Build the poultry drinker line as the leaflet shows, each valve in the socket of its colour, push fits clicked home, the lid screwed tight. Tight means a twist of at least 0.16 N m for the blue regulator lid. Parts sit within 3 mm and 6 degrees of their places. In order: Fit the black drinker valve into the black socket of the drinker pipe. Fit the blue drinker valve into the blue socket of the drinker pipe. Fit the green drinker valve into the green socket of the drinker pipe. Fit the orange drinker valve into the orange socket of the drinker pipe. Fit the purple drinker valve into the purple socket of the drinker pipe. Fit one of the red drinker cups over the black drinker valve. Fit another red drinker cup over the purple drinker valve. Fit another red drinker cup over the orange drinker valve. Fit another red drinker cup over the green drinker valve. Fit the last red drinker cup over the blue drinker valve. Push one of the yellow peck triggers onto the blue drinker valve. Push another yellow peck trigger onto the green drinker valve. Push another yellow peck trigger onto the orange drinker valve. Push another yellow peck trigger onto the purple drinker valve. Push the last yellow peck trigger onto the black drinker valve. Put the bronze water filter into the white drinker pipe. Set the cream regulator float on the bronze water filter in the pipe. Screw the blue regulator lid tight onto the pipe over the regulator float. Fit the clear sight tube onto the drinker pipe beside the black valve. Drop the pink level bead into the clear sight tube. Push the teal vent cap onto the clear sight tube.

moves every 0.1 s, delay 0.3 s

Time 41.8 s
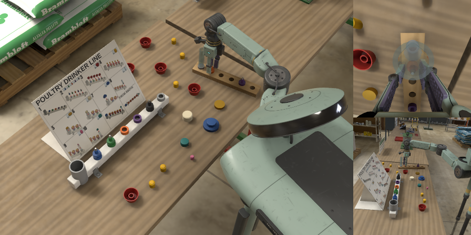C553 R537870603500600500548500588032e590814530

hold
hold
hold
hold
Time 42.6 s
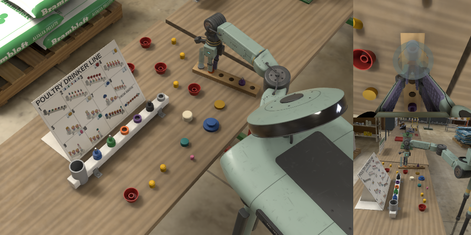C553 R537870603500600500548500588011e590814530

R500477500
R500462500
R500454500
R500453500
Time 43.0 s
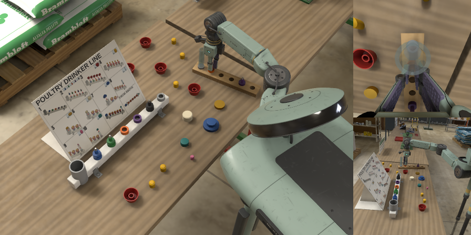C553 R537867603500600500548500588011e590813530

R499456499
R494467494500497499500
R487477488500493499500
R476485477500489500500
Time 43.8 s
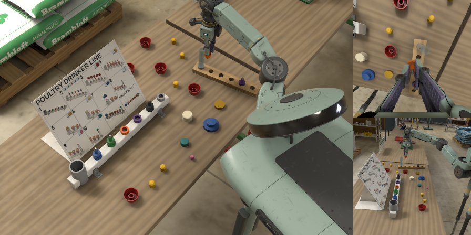C553 R530839596500600500537500593011e584799528

R461499462499483500500
R462499462499484500500
R461500462499484500500
R462501463500484501500
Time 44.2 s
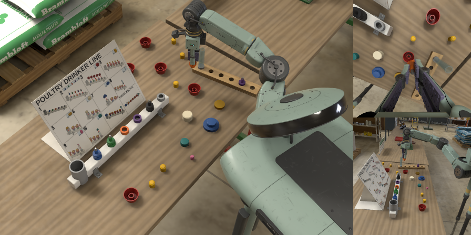C553 R514837580500600501513499599011e584796527

R462502463500483501500
R462503463499483500500
R462503463499484500500
R462503462500484500500
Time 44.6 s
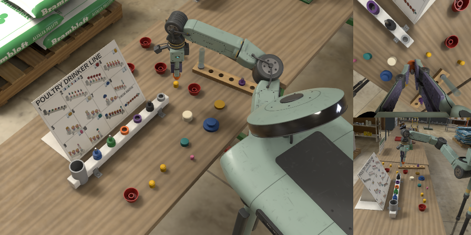C553 R497837563500600501488499599011e579795527

R462504462500483501500
R462505463500483501500
R463506464499484500500
R463508464499484500500
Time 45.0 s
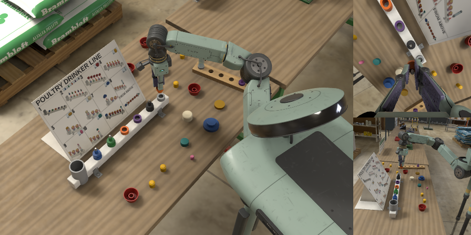C553 R481838546501600501464500593011e568795529

R462509463500483501500
R463511463500483501500
R465513465500484500500
R471516472500487500500
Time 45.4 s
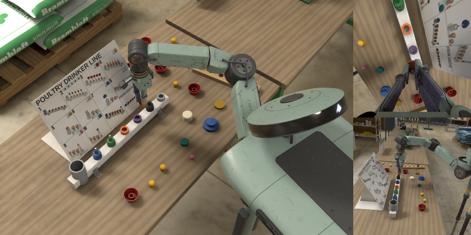C553 R465841530501600500442500581011e555797529

R478518479500489501500
R488516488500493501500
R496513495500497500500
R499508499
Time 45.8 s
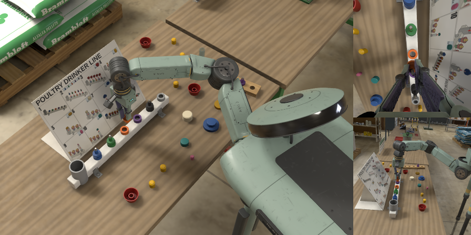C553 R451847516501600500425500566011e540799527

R500503500
hold
hold
R500504500
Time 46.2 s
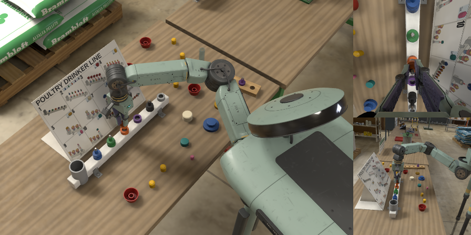C553 R449852514500600500422500563011e537802527

R500508500
R500509500
R500506500
R500503500
hold
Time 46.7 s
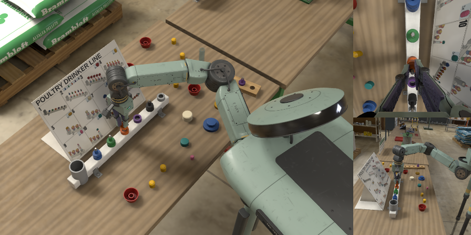C553 R449854514500600500422500563011e537803527

hold
R500505500
R500509500
R500512500
R501514500
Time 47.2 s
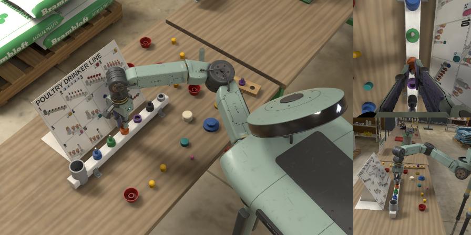C553 R449856514500600500422500563011e537804528

R501516500
R500519500
hold
hold
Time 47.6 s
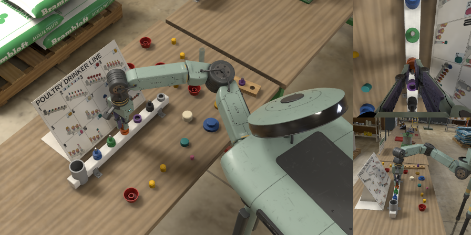C553 R449858514500600501422499563011e537805528

R501508500
R501502500
R501499500
R501497500
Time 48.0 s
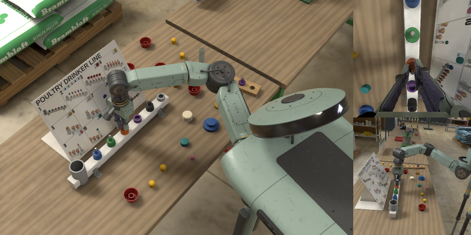C553 R449859514500600501422499563011e537806528

R500496500
hold
hold
R501496500500500500514
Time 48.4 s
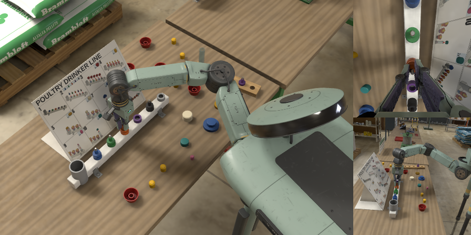C553 R449859514500600501422500563011e538805528

hold
hold
hold
hold
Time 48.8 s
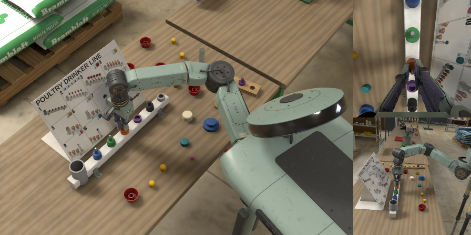C553 R449859514500600500422500563011e538805528

hold
hold
hold
hold
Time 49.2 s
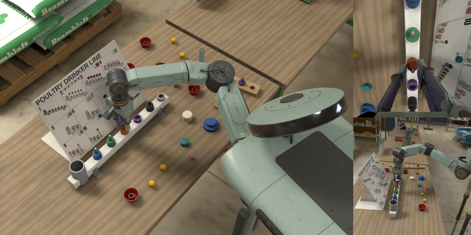C553 R449858514500600500422500563025e538805528

R500489499
R501478500500500500509
R508471505
R518471511
R531476518
R541483523
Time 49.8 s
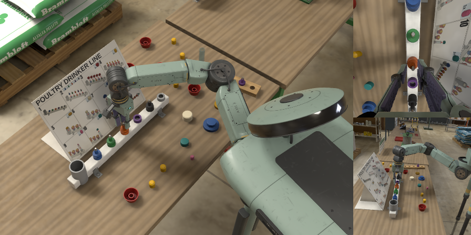C553 R449853514500600500422500563025e538803527

R545491526
R546494527
R547497527
R547499526
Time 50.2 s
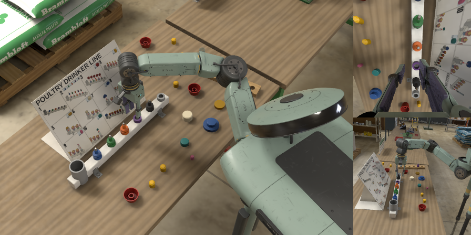C553 R461843521500600501422500563034e550798529

R547501526
R546502527
R548502528
R546503527
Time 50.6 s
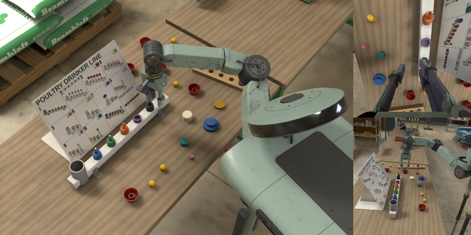C553 R482841533500600500422499563034e570800530

R546504526
R547505526
R547505527e534499485
R547506528e532492482
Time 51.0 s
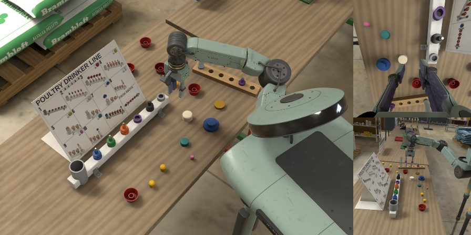C553 R502842545500600500422500563034e588803528

R546506526e528497484
R546507526e526505487
R548508528
R546509527
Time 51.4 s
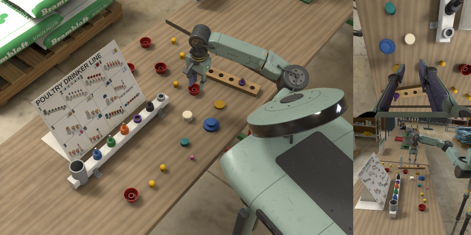C553 R522844557500600500422500563034e603804522

R547510527
R546511526
R544512525e513501490
R542513524e510495490
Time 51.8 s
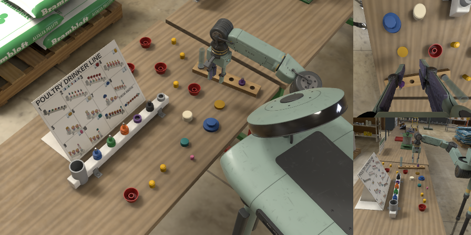C553 R542848569500600500422500563034e614807517

R538514522e508500493
R528514516e506506497
R517514510e504507499
R507512504e503505499
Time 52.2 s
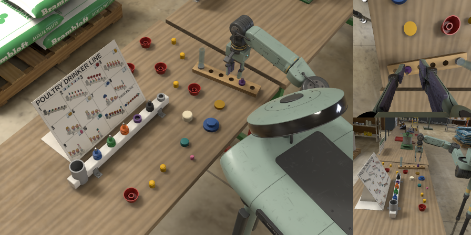C553 R562853580500600500422500563034e620808513

R502508501
hold
hold
hold
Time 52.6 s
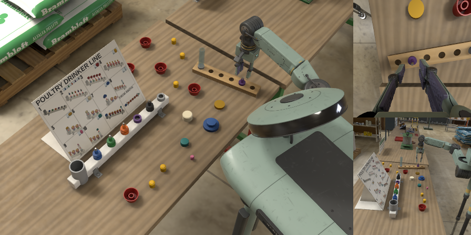C553 R570859585500600500422500563034e622811512

R499507500
R499515500
R500520500
R500519500
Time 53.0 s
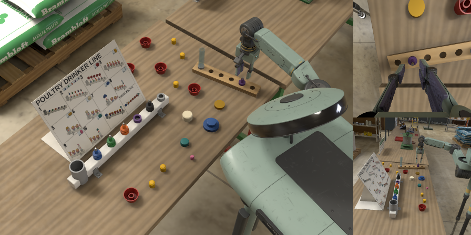C553 R570860585500600500422500563034e622811512

R500516500
R500511500
hold
hold
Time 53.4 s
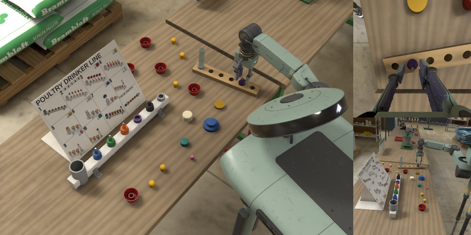C553 R570868585500600500422500563034e623815512

R500500500500500500472
hold
hold
hold
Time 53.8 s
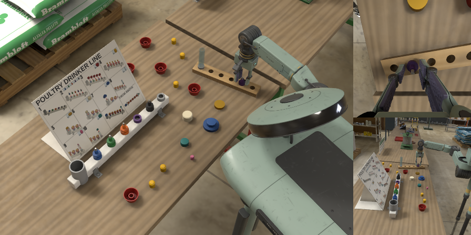C553 R570870585500600500422500563034e623816512

hold
hold
hold
hold
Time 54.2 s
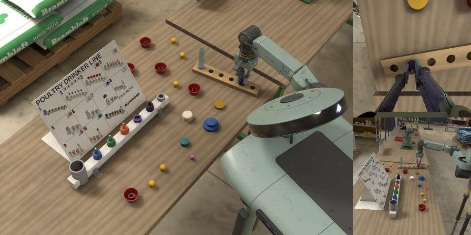C553 R570870585500600500422500563012e623816512

hold
hold
hold
hold
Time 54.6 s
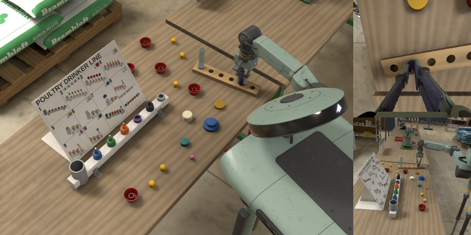C553 R570870585500600500422500563012e623816512

R500490500
R498480499
R488475494
R476476488
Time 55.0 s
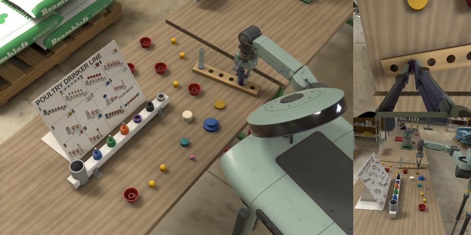C553 R570870585500600500422500563011e623816512

R465478483
R459479479
R456482477
R454483477
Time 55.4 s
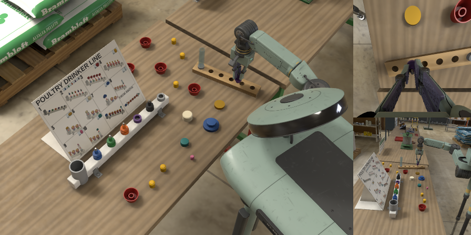C553 R563859582500600501422500563011e621811513

R454485477
R454485478
R454487477
R454488477
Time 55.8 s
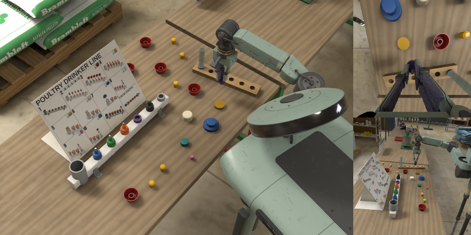C553 R544852572501600501422500563011e615806516

R454488477
R454489477
R453490477
R452491476
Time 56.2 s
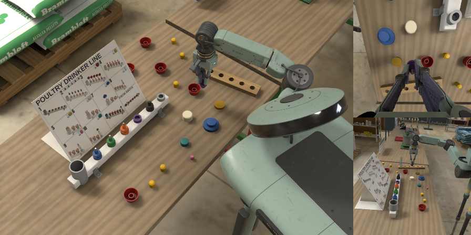C553 R524846562501600500422500563011e605801520

R454493477
R453494477
R452495476
R452496476
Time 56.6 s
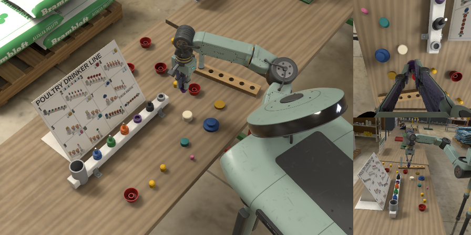C553 R504842551501600500422500563011e591796525

R453500476
R452503476e458504504
R454507477e458513506
R458513480
